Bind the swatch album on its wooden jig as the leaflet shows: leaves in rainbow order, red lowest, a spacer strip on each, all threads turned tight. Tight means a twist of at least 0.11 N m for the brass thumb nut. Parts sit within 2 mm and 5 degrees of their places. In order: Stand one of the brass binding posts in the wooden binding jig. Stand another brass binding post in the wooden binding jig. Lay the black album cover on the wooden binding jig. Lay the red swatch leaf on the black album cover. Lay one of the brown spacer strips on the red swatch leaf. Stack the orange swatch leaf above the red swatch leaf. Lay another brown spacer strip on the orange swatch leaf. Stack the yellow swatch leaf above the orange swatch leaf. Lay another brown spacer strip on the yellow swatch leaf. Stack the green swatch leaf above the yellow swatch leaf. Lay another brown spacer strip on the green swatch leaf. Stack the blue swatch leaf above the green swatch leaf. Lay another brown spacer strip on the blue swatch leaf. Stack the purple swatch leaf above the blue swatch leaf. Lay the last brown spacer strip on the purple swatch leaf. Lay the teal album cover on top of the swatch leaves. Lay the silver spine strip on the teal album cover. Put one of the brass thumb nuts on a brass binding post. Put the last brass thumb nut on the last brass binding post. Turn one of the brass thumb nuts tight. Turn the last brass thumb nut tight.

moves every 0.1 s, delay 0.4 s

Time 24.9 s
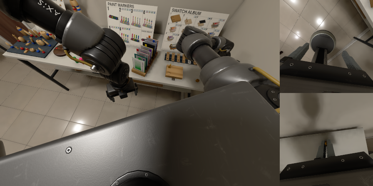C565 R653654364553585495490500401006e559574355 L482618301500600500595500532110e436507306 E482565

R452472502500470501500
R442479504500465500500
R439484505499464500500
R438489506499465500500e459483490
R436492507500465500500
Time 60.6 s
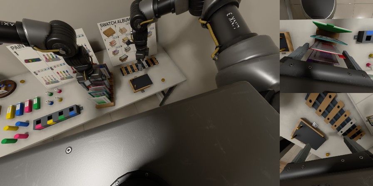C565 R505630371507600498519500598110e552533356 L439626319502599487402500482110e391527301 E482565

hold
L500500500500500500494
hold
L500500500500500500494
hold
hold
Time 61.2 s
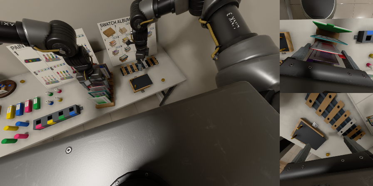C565 R505630371507600498519500598110e552533356 L439626319502599487402500482100e391527301 E482565

hold
R498496498500506499500 L500489500
R496492495500512499500 L500478500
R492488491500519499500 L500466500
R491485488499525498500e492492498 L501457500e499467487
R489481484499530498500e489484495 L500452499e501464485
R488478481498533498500e490482495 L500451499e502465484
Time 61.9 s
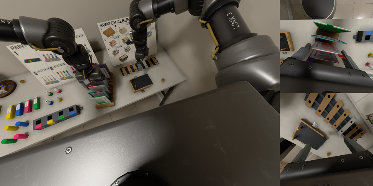C565 R505629370508600498525500597110e552533355 L439623319503599487402500482099e391526300 E482565

R486476479497535498500e491481494 L500450500500500500500
R486475480497535498500e493482494 L501451500500499500500
R487476480497535497500e496482494 L504457499496495500500
R486476480496535498500e499487496 L507464498492489499500e510478491
R486476481495535499500e503492498 L511478498488480496500e507489497
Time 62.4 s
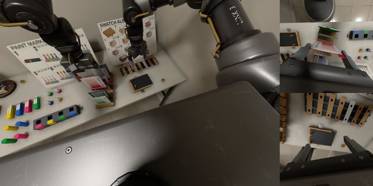C565 R499620362508599491569500572110e548527354 L439600319503599488402500482099e391510293 E482565

R486477482494535499500e506490497 L514490498485473494500e498506503
R484478484493534500500e508492498 L513498499483470491500e487521506
R483478485493535500500 L512500500484468489500
R482478486493535501500 L512500502486469488500
R482478488492534503500 L513501502487469486500
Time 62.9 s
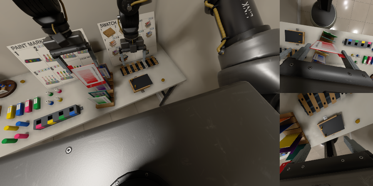C565 R492607352503598480599500515110e547520352 L443582318510597477408500461099e394498288 E482565

R482477490492534505500 L513502504489468485500
R482476493492533505500 L512503506491468484500
R482477495492530505500 L511503508494468482500
R484479497494525506500 L510504509496468482500
R488485498496518505500 L510505510498468481500
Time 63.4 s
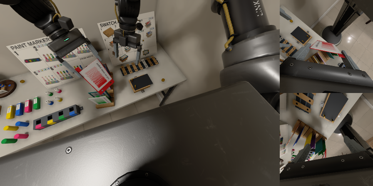C565 R483595344484595471589500454110e554519352 L450582319547582468445500417099e382513288 E482565

R492491499497512504500 L511504512500468481500
R496497500498506502500 L510505514502468481500
L509505516504469482500
R500500500500500500500 L509505516505471484500
L508505515505475487500
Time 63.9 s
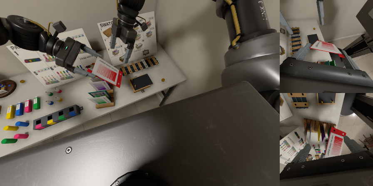C565 R475585342463589473559500419110e563523354 L456584324580560500500500400099e361542275 E482565

L507505511505482491500
L506506508504488495500
L504505504502493498500
hold
L500500500
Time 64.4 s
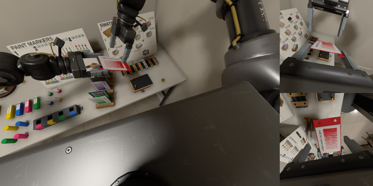C565 R474584343461588474556500417110e563524355 L460587332582535546549499413099e354563261 E482565

hold
R500501500
R498508499
R495515497e496506502
R494519495
R493519495
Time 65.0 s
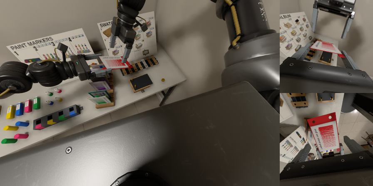C565 R474584343461588474556500417110e563524354 L461589334578531554557500418099e355569260 E482565

R494517496
R495512496
R498506498
hold
hold
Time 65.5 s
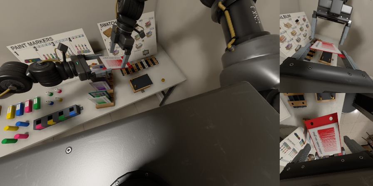C565 R472592341461588474556500417110e561528355 L461589334578531554557500418099e355569260 E482565

R500499500500500500494
hold
hold
R500500500500500500494
hold
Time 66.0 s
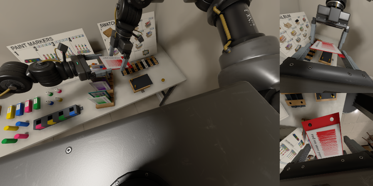C565 R470596340461588474556500417110e559530356 L461589334578531554557500418099e355569260 E482565

R500500499500500501494
hold
R500500500500500500494 L500499500500500499500
hold
hold
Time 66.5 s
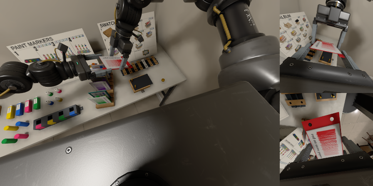C565 R470595340461588474556500417099e559530356 L461589334578531554557500418099e355569260 E482565

hold
hold
L501499500500500500511
hold
hold
hold
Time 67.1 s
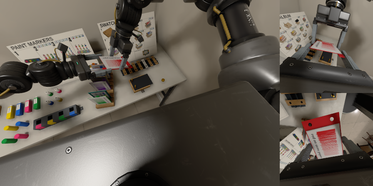C565 R470595340461588474556500417099e559530356 L461589334578531554556500417099e355569260 E482565

hold
hold
L496499497
L489496492
R502501499500497500500 L483487488
R504504497501491499500 L481475487e487477479
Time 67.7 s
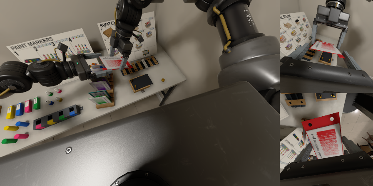C565 R470596340461588474556500417099e559531356 L461589334578531554556500417110e355569261 E482565

R507508496502484497500 L486461490
R511512496503478496500 L494448496500501500500
R514515497504472496500 L499439500
R516516499505468497500 L500438501499501501500
R517517500506465497500e477486494 L500436501499501502500e504456507
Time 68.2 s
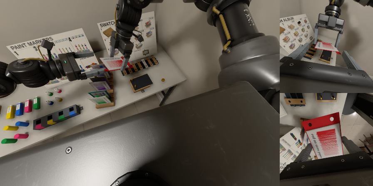C565 R471596339465589471563500423099e559530356 L454581329578531554557500418110e351563253 E482565

R517517501506464498500e476485493 L500437500498502503500e506454507
R517517503506465498500 L501452501496505507500
R517518505506465499500 L502476504493508512500
R517518506506464500500 L503494506493508513500
R516519507506464501500 L504500505494507511500
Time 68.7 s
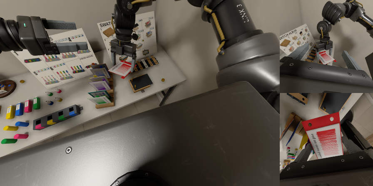C565 R479605338488593466595500469099e549526354 L453549328579533552555500417110e350543254 E482565

R515519507506464502500 L504500502496505508500
R515519507506464502500
R514519507505464503500
R514520507504465504500e497497498
R514520508504465504500e500498499
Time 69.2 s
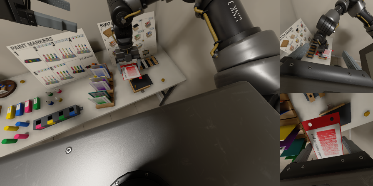C565 R488615341508597475594500534099e539522350 L454539330576553538544500410110e357526262 E482565

R514520508504464504500
R513520507503464505500
R513520505502464505500e515514508
R512520504501464506500
R512519504500465506500
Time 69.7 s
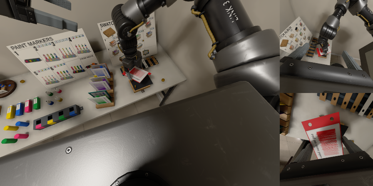C565 R496626346514599492553500585099e537521350 L454539330576554537544500410110e358524264 E482565

R512517502500467505500e521516508
R510514500499471504500e521517508 L500500500
R508512500499476503500
R505510499499483503500
R503507499500491502500e510512503
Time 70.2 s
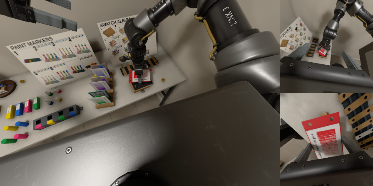C565 R502636348506600501490500599099e544526353 L454539330576554537544500410110e358524264 E482565

R501503499500496501500e507507502
R501501500500499500500
hold
hold
R499501499
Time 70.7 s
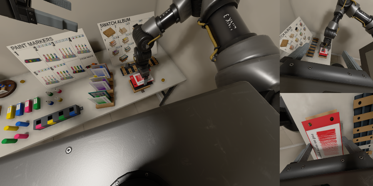C565 R505642348500600501458500591099e552533356 L454539330576554537544500410110e358524264 E482565

R498503499500501500500
R498504500
R499504500e503510502
R500505500e504513502
R501507500e504513502
R501510500
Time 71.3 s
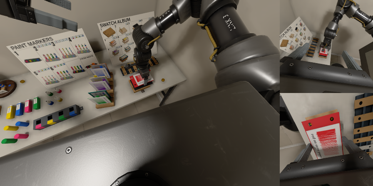C565 R505643348501600501459500591099e551535356 L454539330576554537544500410110e358524264 E482565

R500513500
R500514499
R500512500
R500510500
R500508500
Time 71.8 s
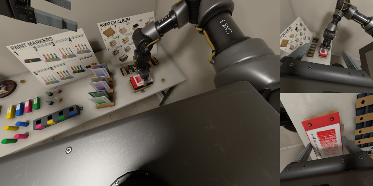C565 R505646348501600501459500591099e553540357 L454539330576554537544500410110e358524264 E482565

hold
hold
hold
R500500500
R500500500500500500511
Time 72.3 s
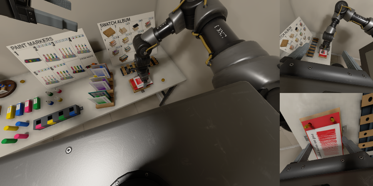C565 R505652348501600501459500591099e552545357 L454539330576554537544500410110e358524264 E482565

hold
hold
hold
hold
hold
R500491500
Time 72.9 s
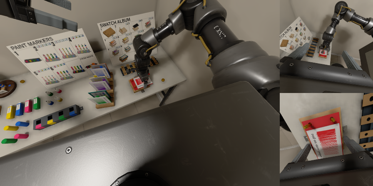C565 R505653348501600501459500591110e552546357 L454539330576554537544500410110e358524264 E482565

R499480500
R495471502500503500500
R489468505500509500460
R478474512500519499460
R468483520500529499460
R465488524500534499460
R468491524500534499460
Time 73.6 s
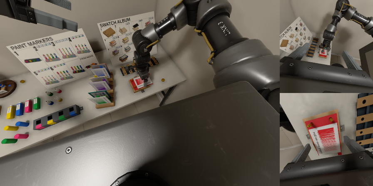C565 R504646349500600501460499592110e552540357 L454539330576554537544500410110e358524264 E482565

R471495524500534499466
R474498524500534500500
R475503523500534500500
R476507523501534500500
R477513521501534500500
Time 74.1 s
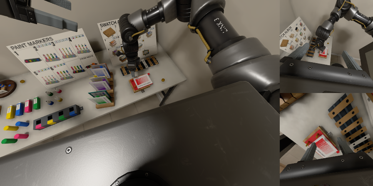C565 R489636358502600500510500600067e541537354 L454539330576554537544500410110e359524264 E482565

R479517520501533501500
R482520517502529501500
R486521513502525501500
R491519508502517501500
R494516505502510500500
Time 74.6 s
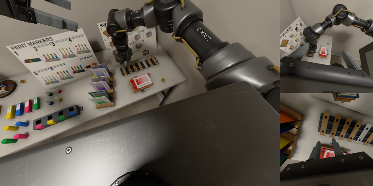C565 R475638370502600498567500574036e526546351 L454539330576554537544500410110e358524264 E482565

R497509502502505500500
R500504501
hold
hold
R500508500500499500500
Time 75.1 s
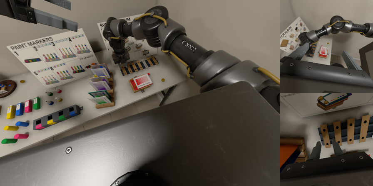C565 R468648376500600499591500542036e516557345 L454539330576554537544500410110e358524264 E482565

R499517501
R499519500
R500514500
hold
R500502500
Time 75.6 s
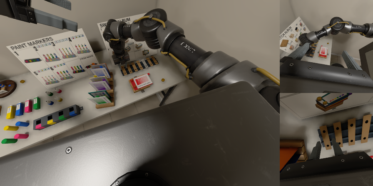C565 R468650377500600500591500541036e515558345 L454539330576554537544500410110e358524264 E482565

hold
hold
R500500500
R500500500500500500494
hold
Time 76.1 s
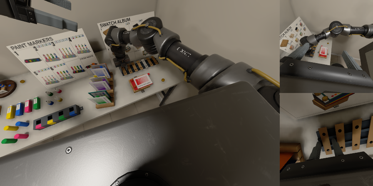C565 R468657377500600500591500541036e514563343 L454539330576554537544500410110e358524264 E482565

hold
R500500500500500500494
hold
R501500500500500500494
hold
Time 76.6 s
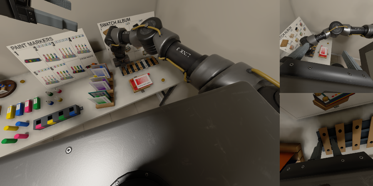C565 R468657377500600500591500541030e513563343 L454539330576554537544500410110e358524264 E482565

R500500500500500500494
hold
hold
hold
R500490500 L495507499499504503500
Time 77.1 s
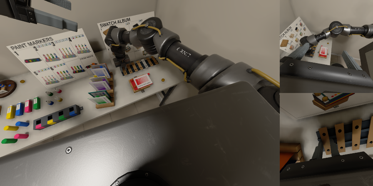C565 R468657377500600500591500541023e514563343 L454539330576554537544500410110e358524264 E482565

R502478499 L490516498497509507500
R509467497 L489526500496515512500
R517463492499499500500 L491533503495519517500
R527466478e543466520 L494539506496522521500e530475530
R534475463498500499500e548468518 L496542508497525523500e539468534
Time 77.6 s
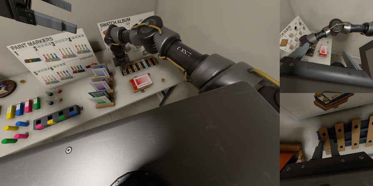C565 R468654377500600500591500541023e514562343 L453541330575557533540500408110e358524264 E482565

R534490450e541482513 L493543508499526525500
R528502444e529489508 L488543508501527525500
R521509447499500500500e518495504 L481542507504527524500
R517509455500500500500 L475541507506527523500
R512508466 L470540507509528522500
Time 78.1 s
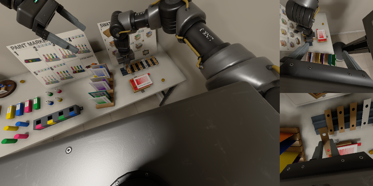C565 R480638366500600500591500542023e532547353 L448561332558581501502500400110e369515276 E482565

R508505479500500500500 L469538508510529520500
R504503490 L468537509512529518500
L469536512513529516500
L473536516515530514500
L480536520516530513500e498509505
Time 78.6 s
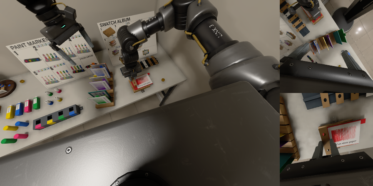C565 R489641343500600500591500542023e542544355 L436582336518598491452501412110e390504289 E482565

L492535527518530511500e500512508
L504533533518529508500
L516529534515524506500
L522523531512517504500
L521517524509511502500
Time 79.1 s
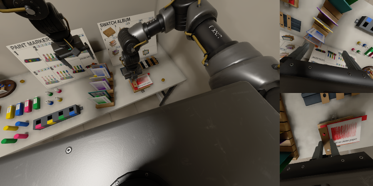C565 R490642342500600500591500542023e542545356 L423601345492599514414500450110e392507292 E482565

R501500499 L515512515505505500500
L509506507503502499500
hold
hold
hold
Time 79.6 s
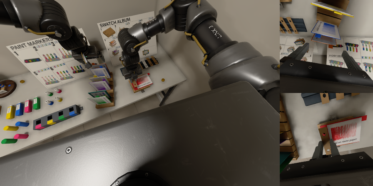C565 R490642341500600500591500542023e542545355 L430614359492593536402499481110e396517299 E482565

R499502501 L501508500
R499504501 L501516500500501500500
R499504500 L500521500
R500504500 L499522500
R500506500 L500518500
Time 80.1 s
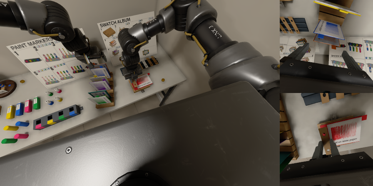C565 R490642341500600500591500542023e542546356 L432615361493592538402500482110e397519301 E482565

R500507500 L500512500
R500509500 L500506500e503501502
R501511500 L500502499500500500494e503498501
R501512500 Le501499500
R500511499 L500500499500500500494
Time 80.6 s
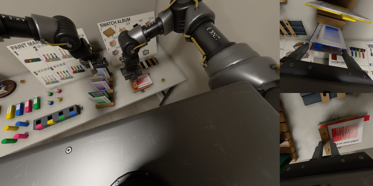C565 R490645342500600500591500542023e542547355 L432626361494592538401500483110e397526303 E482565

R499509499 L500500500500500500494
R500507500 L500499500500500500494
L500499500500500500494
R500501500
L500500500501500500494
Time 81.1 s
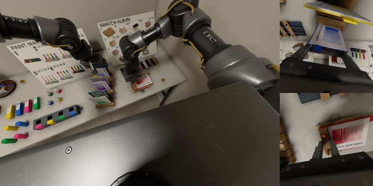C565 R490650341500600500591500542023e541552355 L432627361493592538401500483099e397526303 E482565

hold
hold
hold
R500500500500500500511
hold
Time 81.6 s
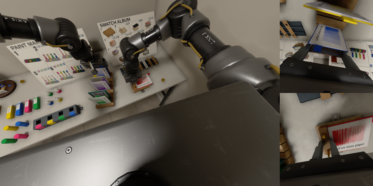C565 R490652342500600500591500542023e541553355 L432626361494592538401500483099e397526304 E482565

hold
hold
L500498500
L500489500
R500498500 L501478500
R500489500 L501465500
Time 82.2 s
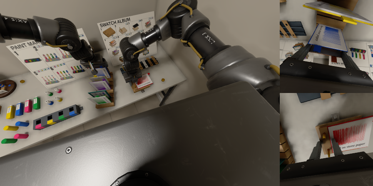C565 R490652342500600500591500542034e541553355 L432626361494592538401500483099e397526303 E482565

R500478500500501500500 L500456500
R499467500498506500500 L500452500
R498459500495512499540 L500451500e504466486
R494455502492522498540e502466498 L500450500
R490453503489531497540e502464497 L501449499499499500500
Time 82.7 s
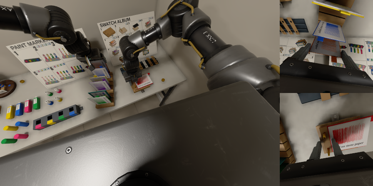C565 R490649342500600500591500542034e541552355 L432615361494592539401500483099e396521301 E482565

R488452502487534498540e505472497 L503450495498496500500
R487451502486535500540e515481500 L507453489497492500500
R488452503487536502539e520482500 L516464478493481498500
R488453504488536504500e523481499 L523478469489471496500
R488455504488535506500e527487500 L524491469487467494500
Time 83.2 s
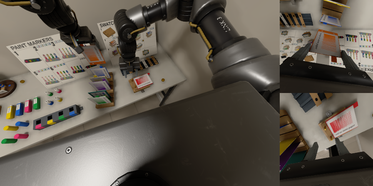C565 R487626343500599487600500506064e543537355 L432589360493592538402500482099e398503293 E482565

R487456505489534507500 L521498473486466492500e522494505
R486459505491531507500 L519504476486466489500e512500505
R487463505492527507500 L518506480488467488500
R490472504494521506500 L516509482489467486500
R494483502497513504500 L515510485491468484500
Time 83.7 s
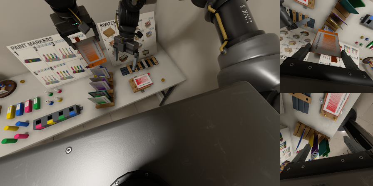C565 R479601344479593471582500443110e553527355 L441575348488598519419501442099e408492291 E482565

R496493501499506502500 L514512489493468483500
R497498500499502501500 L513512492495468482500
R499500500 L513512494497469480500
L513512495499469480500
L513512498502469480500
